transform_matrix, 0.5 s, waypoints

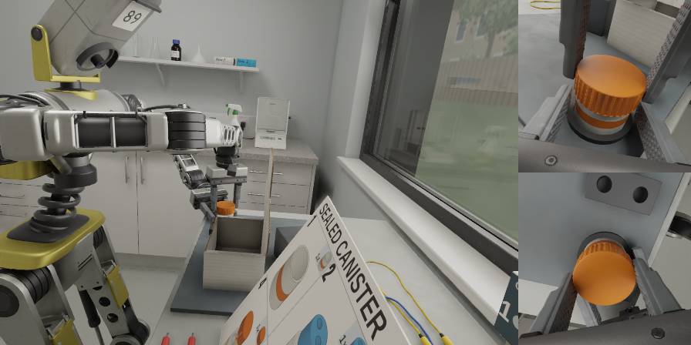R 379 166 66, 0 0 -100, -86 -50 0, 58. L 373 170 31, 61 -75 -25, -78 -63 0, 66. Base. Camera 497 -713 424, -3 96 -27, 100 5 8
right matrix: 0.503 -0.864 -0.002 0.379 -0.864 -0.503 0.004 0.166 -0.005 -0.001 -1.000 0.066; gripper: 0.058
left matrix: 0.162 -0.777 0.609 0.373 -0.196 -0.630 -0.751 0.170 0.967 0.002 -0.254 0.031; gripper: 0.066
base: 0.000 0.000 0.000

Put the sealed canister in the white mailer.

right matrix: 0.728 -0.686 -0.006 0.382 -0.686 -0.728 0.016 0.146 -0.015 -0.008 -1.000 0.107; gripper: 0.049
left matrix: 0.169 -0.770 0.615 0.361 -0.204 -0.638 -0.742 0.188 0.964 0.000 -0.265 0.039; gripper: 0.036
